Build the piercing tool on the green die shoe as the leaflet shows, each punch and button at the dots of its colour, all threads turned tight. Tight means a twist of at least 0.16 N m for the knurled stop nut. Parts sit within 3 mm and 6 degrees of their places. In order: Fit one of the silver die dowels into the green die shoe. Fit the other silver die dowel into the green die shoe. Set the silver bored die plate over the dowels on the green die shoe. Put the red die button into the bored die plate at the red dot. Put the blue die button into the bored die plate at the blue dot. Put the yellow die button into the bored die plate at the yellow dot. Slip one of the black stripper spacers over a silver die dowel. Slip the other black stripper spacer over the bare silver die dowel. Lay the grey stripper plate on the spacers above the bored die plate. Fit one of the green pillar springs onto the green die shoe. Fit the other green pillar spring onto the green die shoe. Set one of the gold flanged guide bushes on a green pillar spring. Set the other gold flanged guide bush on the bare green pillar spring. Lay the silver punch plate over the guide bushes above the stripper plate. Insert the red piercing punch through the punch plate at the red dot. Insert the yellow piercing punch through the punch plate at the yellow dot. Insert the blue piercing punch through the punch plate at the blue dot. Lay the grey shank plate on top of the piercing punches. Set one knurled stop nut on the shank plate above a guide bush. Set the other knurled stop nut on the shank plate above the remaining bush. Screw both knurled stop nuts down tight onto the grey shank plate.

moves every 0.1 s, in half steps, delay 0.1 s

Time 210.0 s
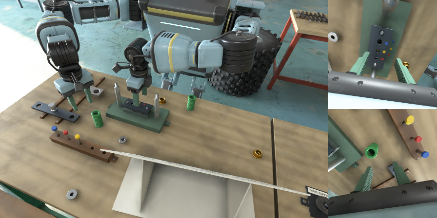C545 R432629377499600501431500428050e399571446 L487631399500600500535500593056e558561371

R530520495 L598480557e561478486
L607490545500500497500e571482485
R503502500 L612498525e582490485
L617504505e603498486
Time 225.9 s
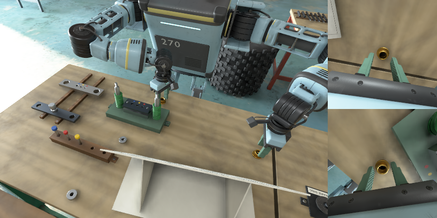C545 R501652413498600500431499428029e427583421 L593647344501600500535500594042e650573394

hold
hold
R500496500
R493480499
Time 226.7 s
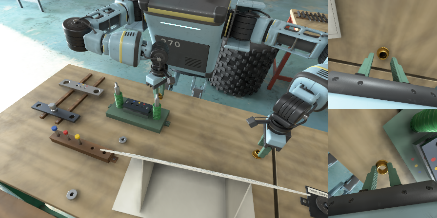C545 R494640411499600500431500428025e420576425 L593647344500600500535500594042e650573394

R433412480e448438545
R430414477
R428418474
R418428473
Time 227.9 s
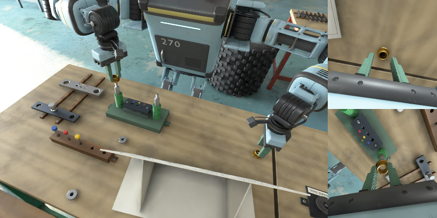C545 R454610399499600501431500428025e398563450 L593647344501600500535500594042e650573394

hold
R500500500
R501504501
R501508501
R501514501e500500500
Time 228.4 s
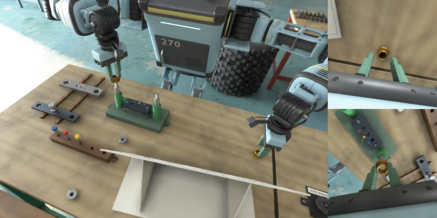C545 R454611399499600501431500428025e398563450 L593647344501600500535500594042e650573394

R501520501e501502499
R500530500
R500538500
R501552501
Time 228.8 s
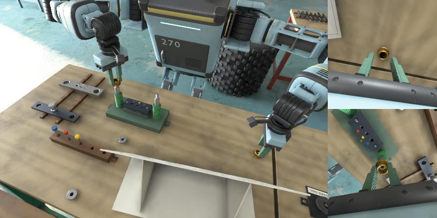C545 R454617399499600501431500428025e397566450 L593647344501600500535500594042e650573394

R501558499
R500550500
R501530501
R501512501
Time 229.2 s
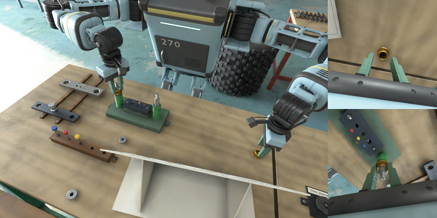C545 R454628399499600500431499428026e397571449 L593647344501600500535500594042e650573394

hold
hold
R501502501501500499512 L500514503
L500526503
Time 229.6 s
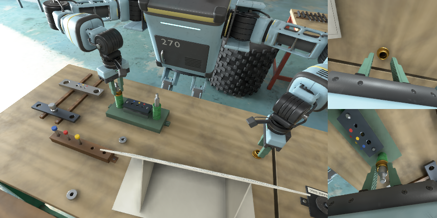C545 R454628399499600501431500428026e397571449 L593649345501600500535499594042e650573394

L499530501
R501498501 L500526500
R496478501499498501500 L500516500
R485458507499496501527e492474517 L500504500500500500475
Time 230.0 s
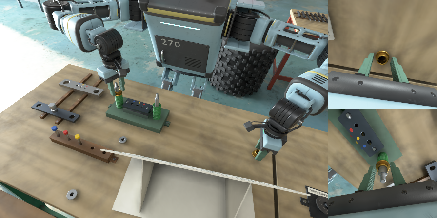C545 R454626399499600501431500427038e397570450 L593653345501600500535500594042e649575393

R452462526499490501500e474480550
R419478546500484500500e457496587
R402496558500480500500e455508607
R398508559500480500500e462512614
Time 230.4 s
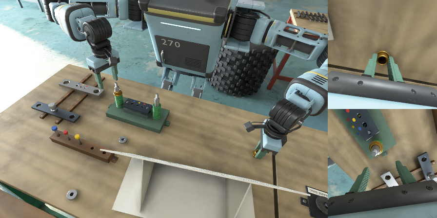C545 R437621410499600500441499419065e390568466 L593653345501600500535500594026e649575393

R400522559501480501500e470516614
R405534555501480501500 L497498500
R409548554501480501500 L487484504
R412558551500480500500 L472464512
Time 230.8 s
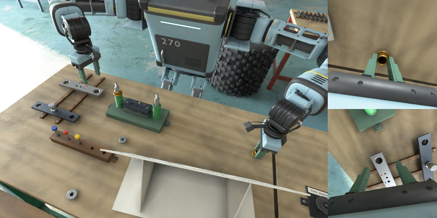C545 R419628421499600501452500412065e385573489 L592652345501600500535499594026e649574392

R416560549500482500500 L444446523
R423560545500484500500 L418438532e474476472
R445552530500488500500 L406436537e461468462
R471542516499492501500 L403436540
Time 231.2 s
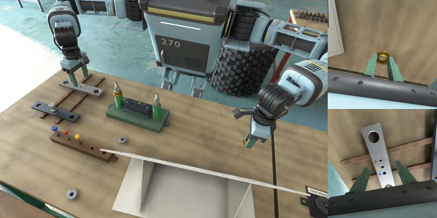C545 R403641430500600501463500407065e386577504 L577639352501600500535500594026e643569387

R489522506 L403436540
L403438540
R500500500 L400440540e427460457
L397446542e420460459
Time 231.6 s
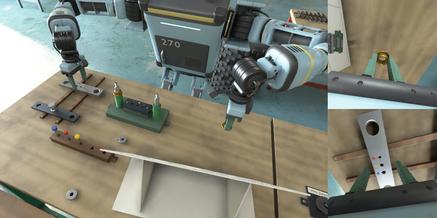C545 R402643431499600500464500407065e386577505 L555626360501600500535500594026e630562378

L397452542e416462463
L395458542e405464466
L392462543e399464472
L389466545e394470477
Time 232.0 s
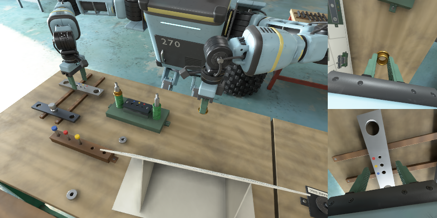C545 R402643431499600500464499407065e386577505 L533616370501600500535500594026e609554371

L389474545501502501500e392476485
L389474545e390476493
L392476543
L397482542
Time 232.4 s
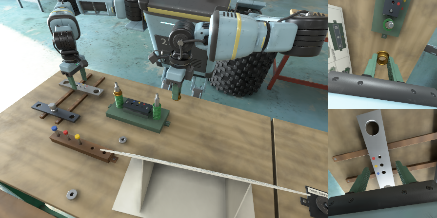C545 R402644431499600500464500407065e386577505 L509611379501600500535499594026e585549369

L424498532
L454510519
L482510504
L497506500
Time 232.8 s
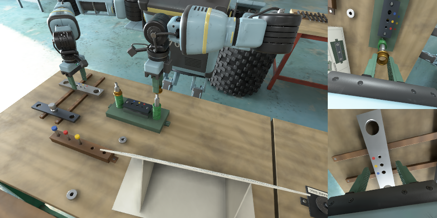C545 R402644431499600500464500407065e386577505 L497611384501600500535499594026e573549370

hold
hold
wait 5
L500502500
L500506500
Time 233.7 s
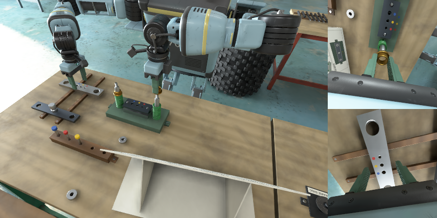C545 R402644431499600500464500407065e386577505 L497612384501600500535500594026e573550370

L501514501e500500500
L501522501
L500530500
L500540500
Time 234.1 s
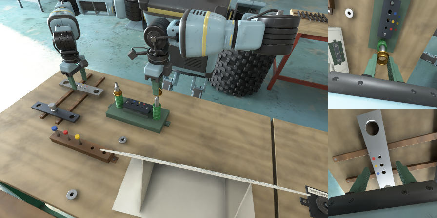C545 R402644431499600500464500407065e386577505 L498615384501600500535500593026e573551369

L499552499
L499558499
L500548500e493520496
L500530500
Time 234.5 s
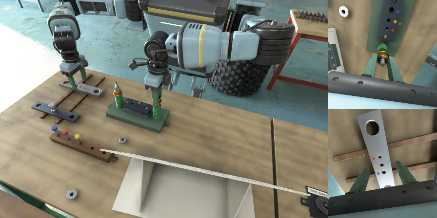C545 R402644431499600500464500407065e386577505 L497628384500600501535499594026e571557368

L500514500
hold
hold
R499514501 L501502499501500499512
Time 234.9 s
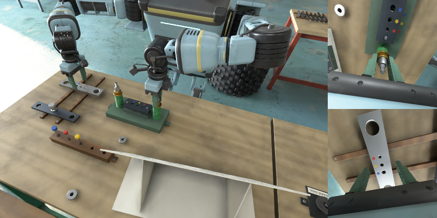C545 R402644431499600500464499407065e386577505 L497629384501600500535500593026e571558368

R500526503
R500530503
R501526501 L500496500
R500516500 L504478499
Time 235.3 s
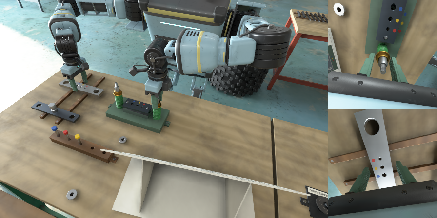C545 R402649432499600500464500407065e386578505 L498629384501600501535499593038e571558368

R500504500500500500473 L514462491499500501500
L542468471
L570484451e578490495
L587494439e593500496
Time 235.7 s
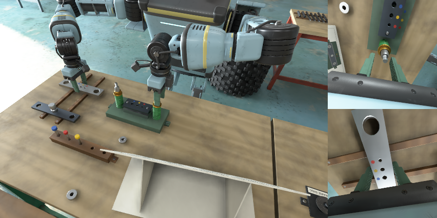C545 R402650432499600500464500407048e386578505 L506623378501600500535500594038e581555367

L591498438e598506500
L592500437e598508506
R503498500 L591498435e592506511
R514482497 L591498435e585508516
